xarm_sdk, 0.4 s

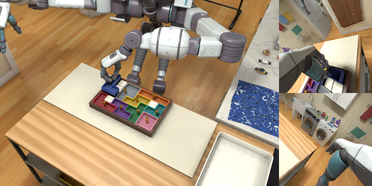R 714 -530 316, 0 0 -100, 100 0 0, 119, tips 21 -14 152, 30 130 154, 6 130 155. L 620 -79 104, 12 4 -99, -53 85 -3, 3, tips 22 -47 153, 34 -72 154, 9 -69 154. Base. Camera 1501 301 1092, -63 -16 -76, -27 96 2
right.set_servo_cartesian([714.4, -529.5, 316.1, 180.0, 0.0, 89.9])
right.set_gripper_position(850)
right.move_thumb(21.3, -13.6, 151.9)
right.move_index(29.9, 129.6, 153.6)
right.move_middle(5.7, 130.3, 154.5)
left.set_servo_cartesian([620.3, -79.3, 103.9, -178.2, 7.3, -148.0])
left.set_gripper_position(24)
left.move_thumb(21.6, -46.8, 152.8)
left.move_index(34.3, -71.5, 154.2)
left.move_middle(9.2, -69.4, 153.9)
base.move(0.0, 0.0, 0.0)

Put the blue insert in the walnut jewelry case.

right.set_servo_cartesian([714.4, -529.3, 316.2, 180.0, 0.0, 89.9])
right.move_thumb(21.2, -13.5, 151.9)
right.move_index(30.0, 129.5, 153.6)
left.set_servo_cartesian([620.5, -78.8, 94.5, -177.4, 5.8, -148.1])
left.set_gripper_position(0)
left.move_thumb(22.5, -52.7, 151.0)
left.move_index(33.1, -66.9, 152.6)
left.move_middle(9.2, -68.1, 153.4)
